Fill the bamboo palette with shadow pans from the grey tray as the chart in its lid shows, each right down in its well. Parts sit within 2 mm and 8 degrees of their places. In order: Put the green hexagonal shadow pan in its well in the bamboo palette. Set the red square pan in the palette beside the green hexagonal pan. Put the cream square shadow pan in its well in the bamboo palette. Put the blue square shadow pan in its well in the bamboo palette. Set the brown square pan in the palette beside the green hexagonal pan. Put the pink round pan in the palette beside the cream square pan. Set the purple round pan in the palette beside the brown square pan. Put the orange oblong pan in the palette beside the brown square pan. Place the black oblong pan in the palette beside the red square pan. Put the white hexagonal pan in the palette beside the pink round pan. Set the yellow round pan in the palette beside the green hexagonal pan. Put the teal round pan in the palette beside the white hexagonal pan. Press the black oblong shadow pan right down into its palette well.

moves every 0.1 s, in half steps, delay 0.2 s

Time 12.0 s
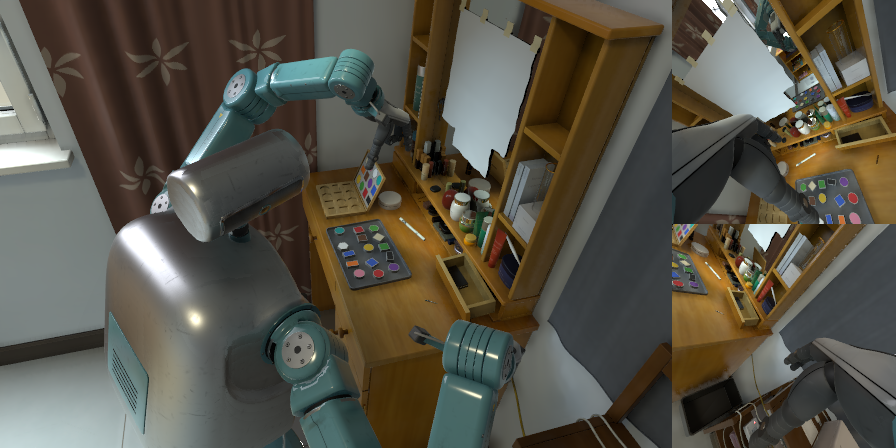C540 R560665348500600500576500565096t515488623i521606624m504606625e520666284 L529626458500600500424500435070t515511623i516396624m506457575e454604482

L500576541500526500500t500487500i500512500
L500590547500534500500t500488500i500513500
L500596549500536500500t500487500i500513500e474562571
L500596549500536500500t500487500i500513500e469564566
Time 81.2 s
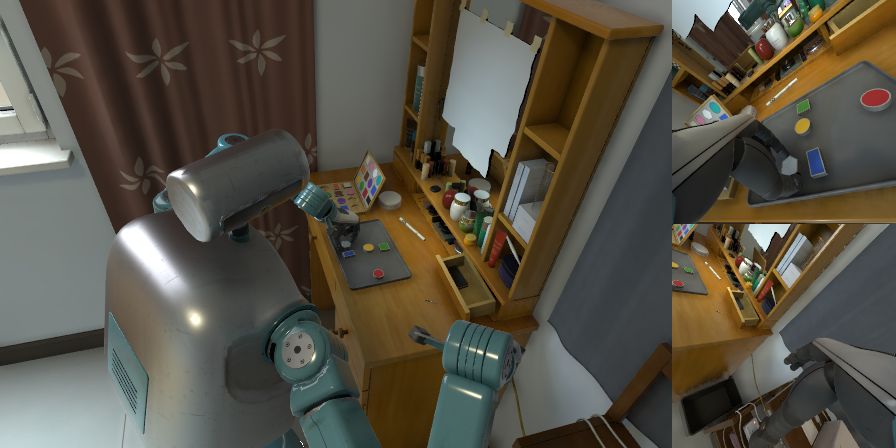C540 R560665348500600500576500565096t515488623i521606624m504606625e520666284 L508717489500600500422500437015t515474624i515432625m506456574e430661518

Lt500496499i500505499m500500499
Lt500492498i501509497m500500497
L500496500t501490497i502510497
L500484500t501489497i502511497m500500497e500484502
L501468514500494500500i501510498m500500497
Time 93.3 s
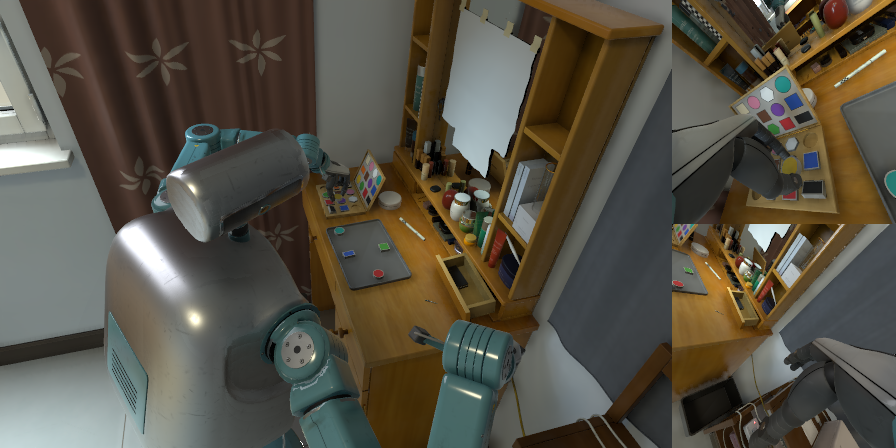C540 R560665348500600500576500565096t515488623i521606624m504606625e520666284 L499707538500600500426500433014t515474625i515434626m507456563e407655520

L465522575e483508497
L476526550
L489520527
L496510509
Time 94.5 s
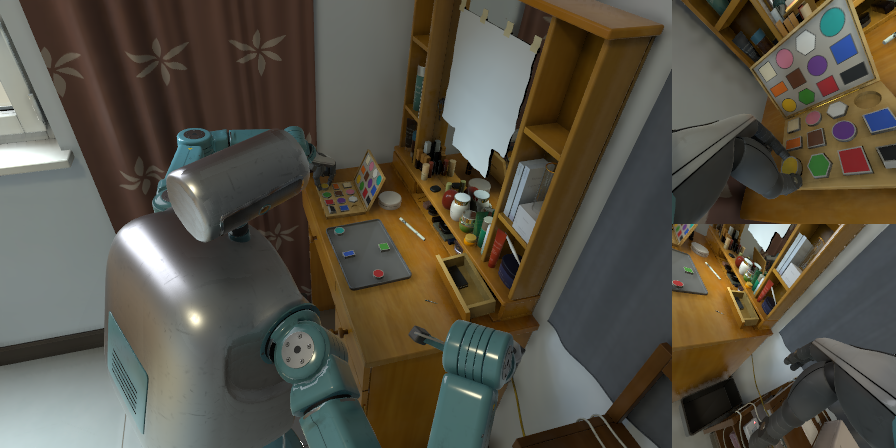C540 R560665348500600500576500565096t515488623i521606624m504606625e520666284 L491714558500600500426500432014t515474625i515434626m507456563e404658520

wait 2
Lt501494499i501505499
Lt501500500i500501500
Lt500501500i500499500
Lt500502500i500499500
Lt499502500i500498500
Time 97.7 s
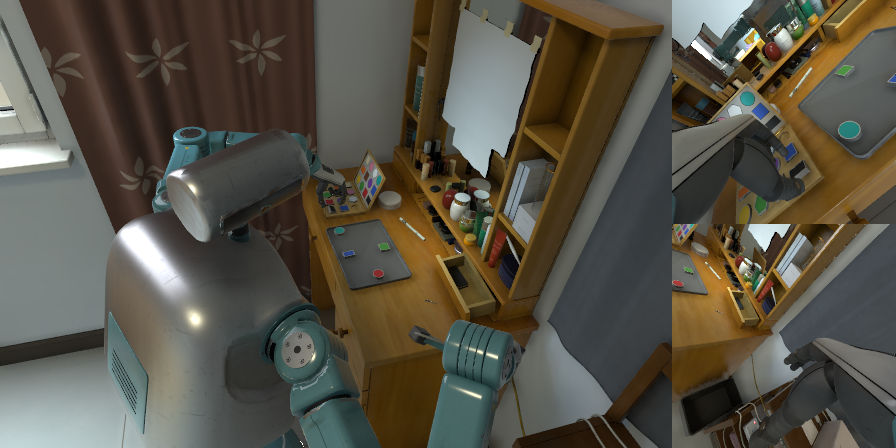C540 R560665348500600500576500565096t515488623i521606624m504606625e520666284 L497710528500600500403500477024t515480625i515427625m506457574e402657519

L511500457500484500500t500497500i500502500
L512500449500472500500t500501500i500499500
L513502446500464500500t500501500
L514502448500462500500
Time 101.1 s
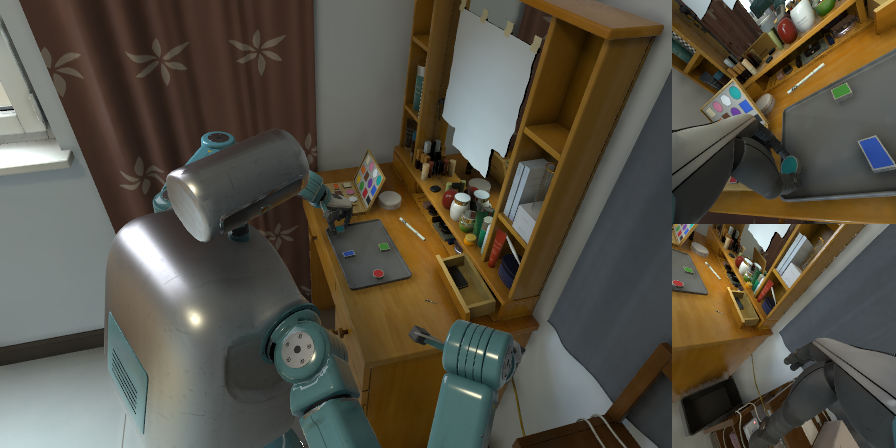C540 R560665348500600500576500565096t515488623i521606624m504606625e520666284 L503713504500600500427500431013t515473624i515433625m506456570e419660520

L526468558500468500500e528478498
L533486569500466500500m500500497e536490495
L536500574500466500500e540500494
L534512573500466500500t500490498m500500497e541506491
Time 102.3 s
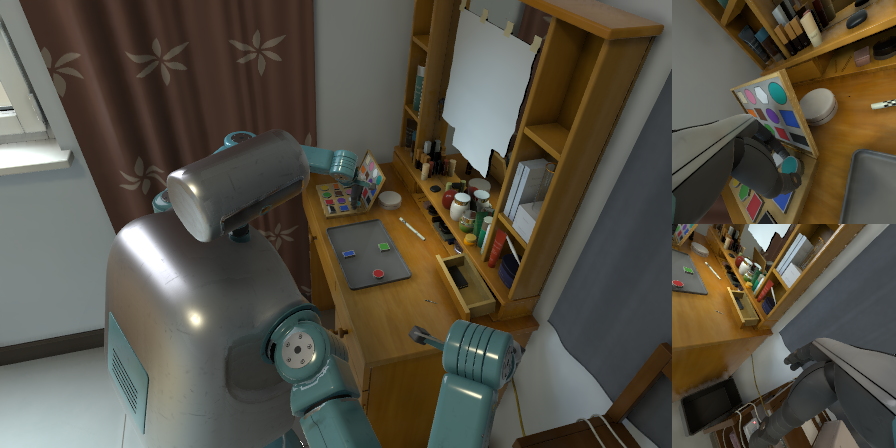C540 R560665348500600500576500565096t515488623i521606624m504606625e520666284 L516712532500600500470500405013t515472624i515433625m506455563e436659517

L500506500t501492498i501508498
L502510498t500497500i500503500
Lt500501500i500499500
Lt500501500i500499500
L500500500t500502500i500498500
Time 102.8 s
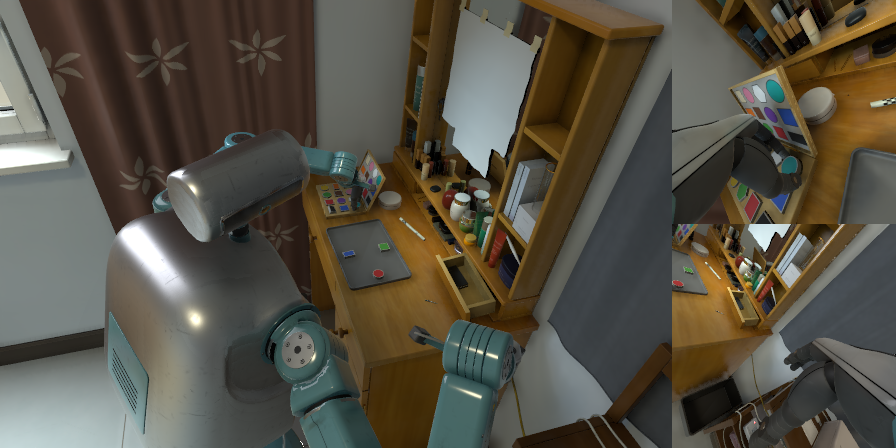C540 R560665348500600500576500565096t515488623i521606624m504606625e520666284 L517714532500600500470500405015t515473625i515432626m506455563e436659517

L500498500t500502500i500498500
L500488500t500504500i500496500
L498472502t500504500i500497500m500501503
L485452507m500500506
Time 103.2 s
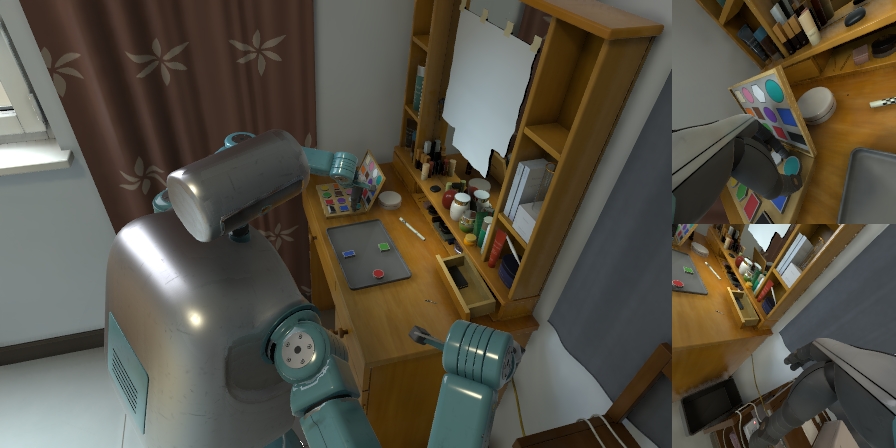C540 R560665348500600500576500565096t515488623i521606624m504606625e520666284 L517713532500600500470500405019t515476624i515429626m506455563e436659517

L468438515m500500506
L446438528m500500506
L430450537m500501505e430474515
L419462543m500500502e417480511
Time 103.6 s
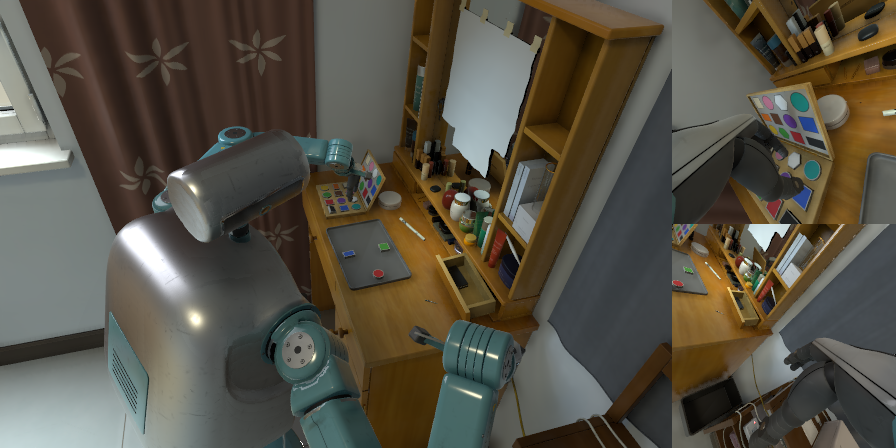C540 R560665348500600500576500565096t515488623i521606624m504606625e520666284 L510701535500600500470500405022t514479624i515427626m506456570e429654519

L415470544m500500502e416488507
L419474541m500500502e419494503
L428480537e428496499
L446484528
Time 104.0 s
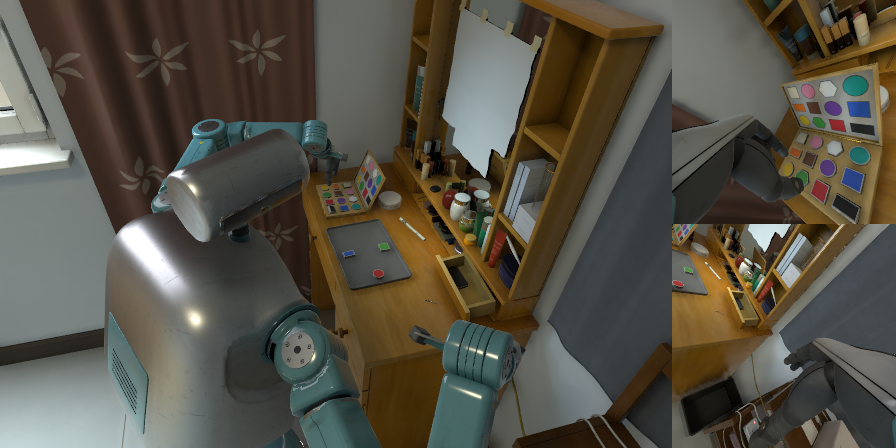C540 R560665348500600500576500565096t515488623i521606624m504606625e520666284 L493694544500600500470500405022t514479624i515427626m506457573e412652520

L463490518
L484496510
hold
L500500500
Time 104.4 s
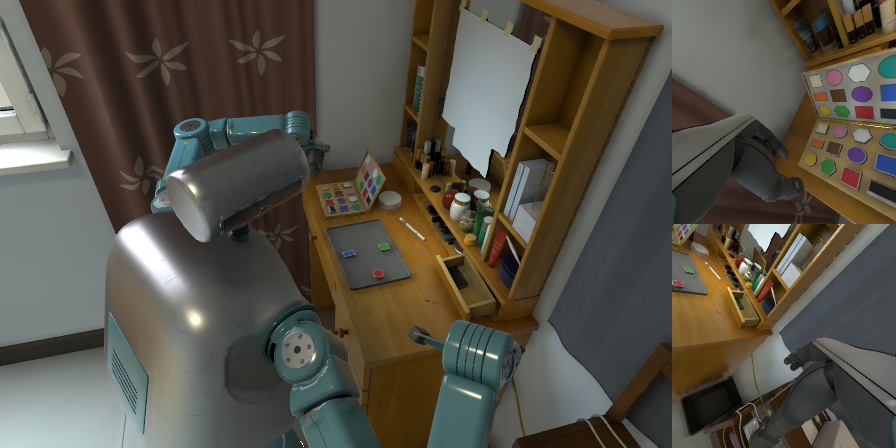C540 R560665348500600500576500565096t515488623i521606624m504606625e520666284 L485692549500600500470500405022t514479624i515427626m506457574e404651520

hold
hold
L502508489
L505518476
L507534458
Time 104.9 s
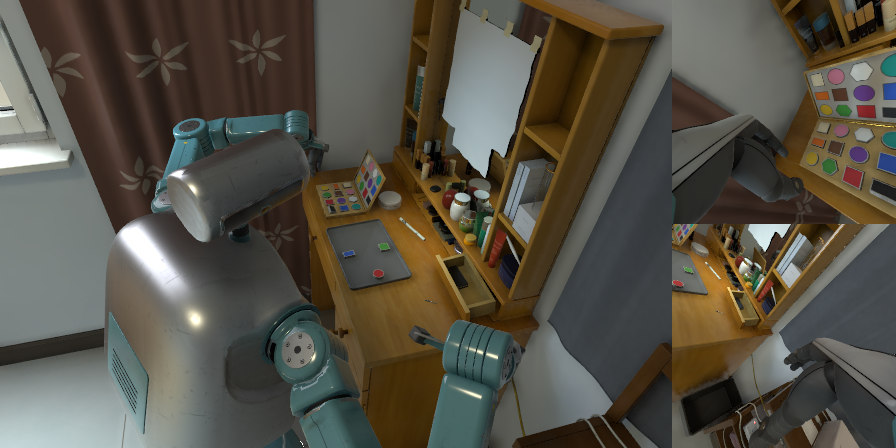C540 R560665348500600500576500565096t515488623i521606624m504606625e520666284 L485692548500600500470500405022t514479624i515427626m506457574e404651520

L512548442
L514556430
L515558423
L515554425
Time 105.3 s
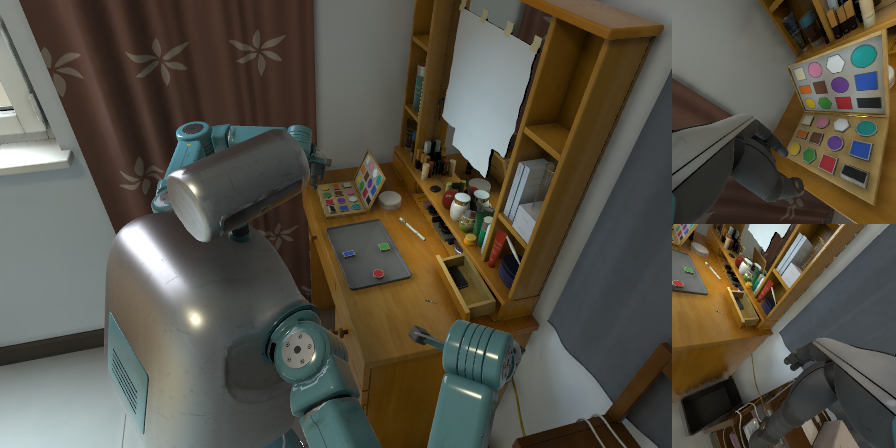C540 R560665348500600500576500565096t515488623i521606624m504606625e520666284 L487702537500600500470500405022t514479624i515427626m506457574e406655520

L514548432e529514502
L510534449e525508501
L507520466e516506501
L503510483
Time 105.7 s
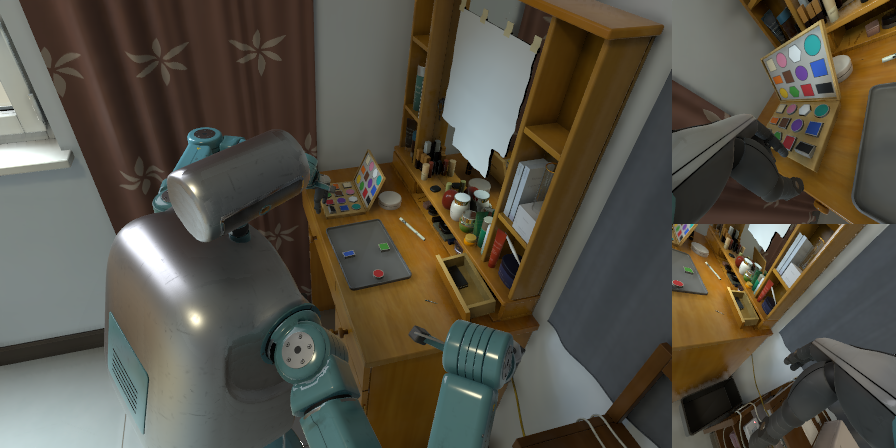C540 R560665348500600500576500565096t515488623i521606624m504606625e520666284 L490711523500600500470500405022t514479624i515427626m506457574e412658520

L501502494
hold
hold
hold
L503504504
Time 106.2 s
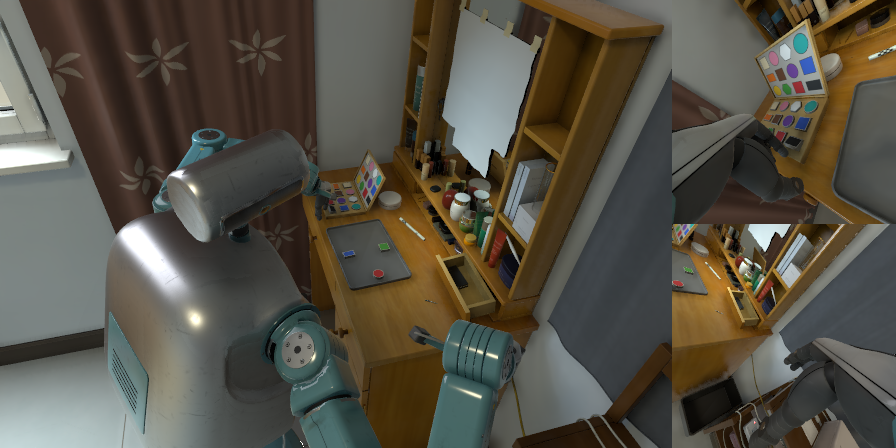C540 R560665348500600500576500565096t515488623i521606624m504606625e520666284 L490713520500600500470500405022t514479624i515427626m506457574e413659520

L505506505
L507506503
L508504500
L508502500
L507502503
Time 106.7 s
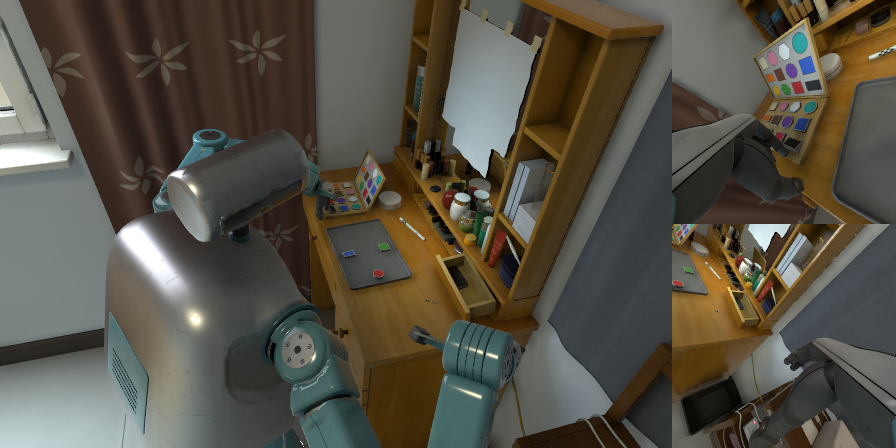C540 R560665348500600500576500565096t515488623i521606624m504606625e520666284 L491713521500600500470500405022t514479624i515427626m506457574e414659520

hold
hold
L496500499
L491498498
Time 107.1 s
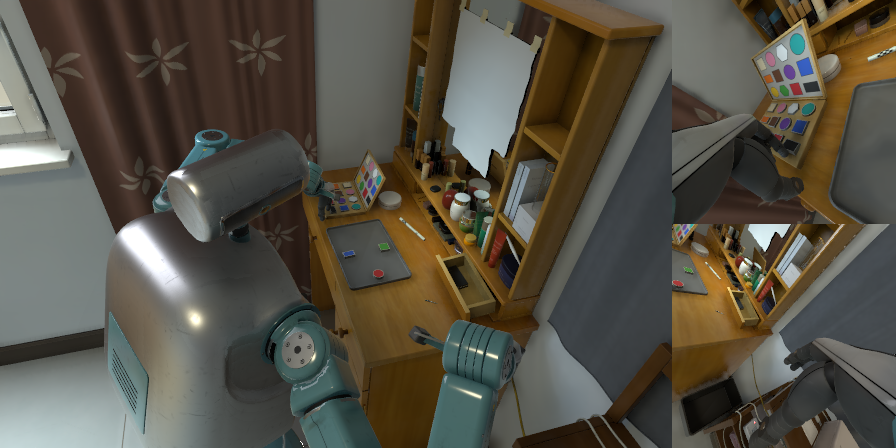C540 R560665348500600500576500565096t515488623i521606624m504606625e520666284 L492714521500600500470500405022t514479624i515427626m506457574e415659520

L489494498
L489492498
hold
hold
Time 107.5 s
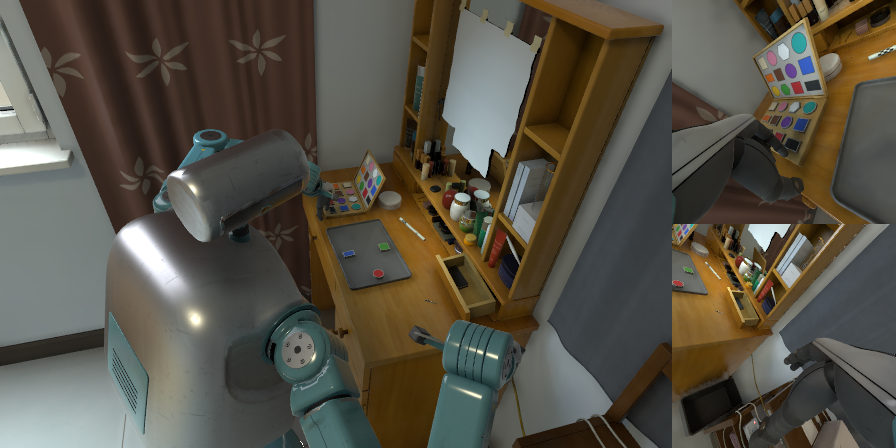C540 R560665348500600500576500565096t515488623i521606624m504606625e520666284 L490713521500600500470500405022t514479624i515427626m506457574e413659520

hold
L500484500
L498466498
L488442500
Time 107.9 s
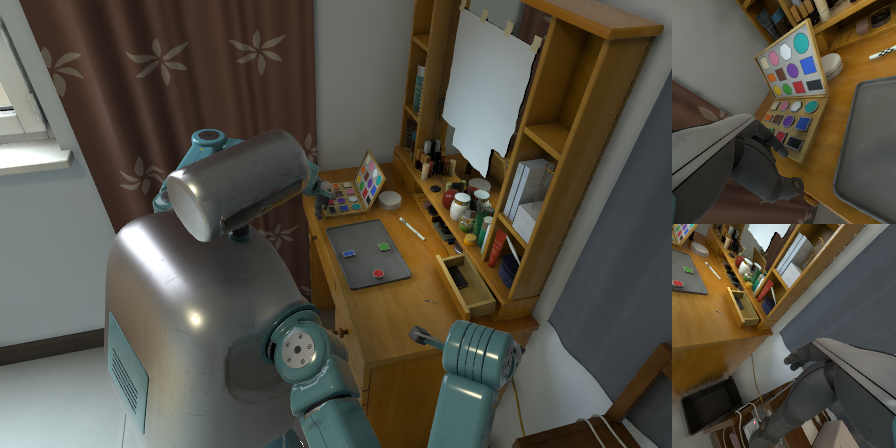C540 R560665348500600500576500565096t515488623i521606624m504606625e520666284 L490712521500600500470500405022t514479624i515427626m506457574e413658520

L476424501
L464414501e465462497
L457420501e458466496
L463440500e466472495
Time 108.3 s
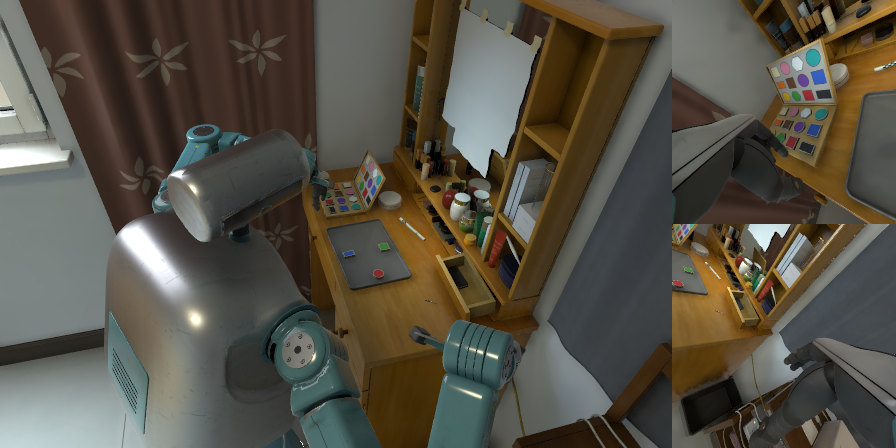C540 R560665348500600500576500565096t515488623i521606624m504606625e520666284 L487699521500600500470500405022t514479624i515427626m506457574e408653520

L476462501e477484497
L490482500
L496494501
L500500500
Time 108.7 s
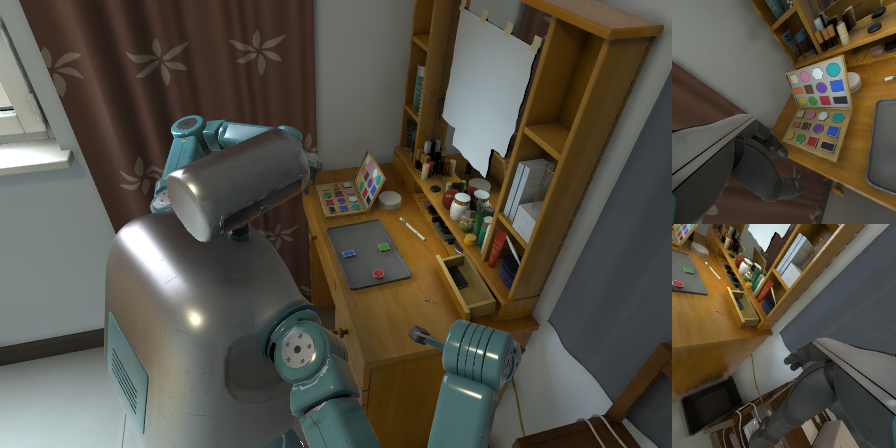C540 R560665348500600500576500565096t515488623i521606624m504606625e520666284 L480688521500600500470500405022t514479624i515427626m506457574e403649519

hold
hold
hold
hold
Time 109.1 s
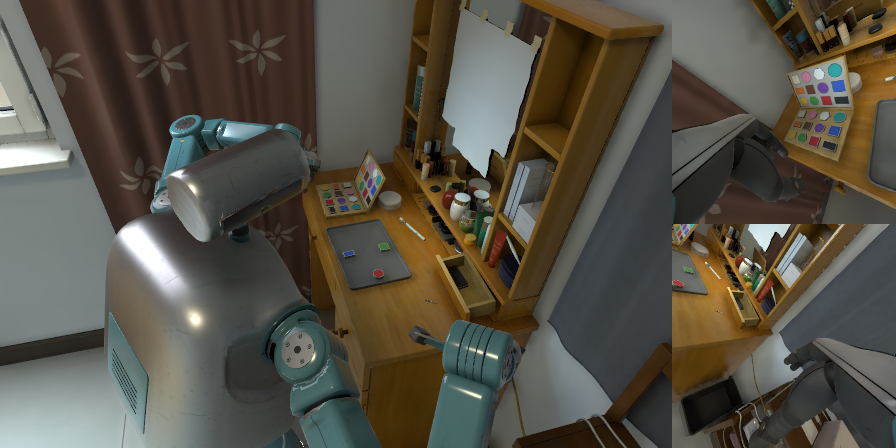C540 R560665348500600500576500565096t515488623i521606624m504606625e520666284 L480688521500600500470500405022t514479624i515427626m506457574e403649519

hold
hold
hold
hold
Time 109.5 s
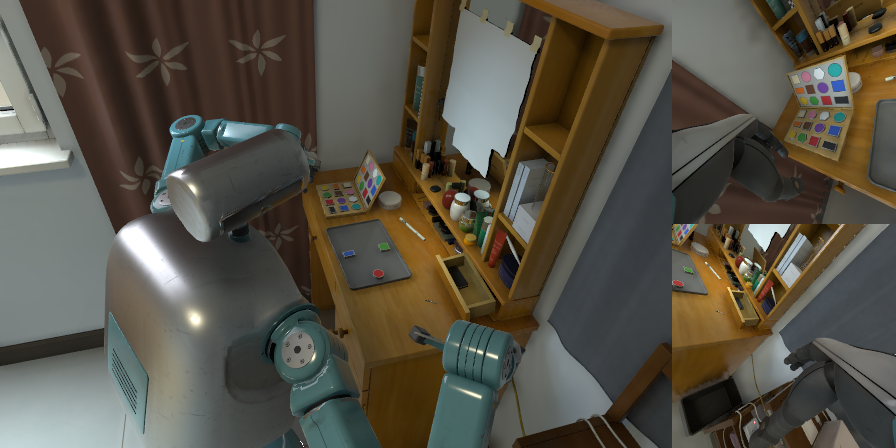C540 R560665348500600500576500565096t515488623i521606624m504606625e520666284 L480688521500600500470500405022t514479624i515427626m506457574e403649519

hold
hold
hold
hold
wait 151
done
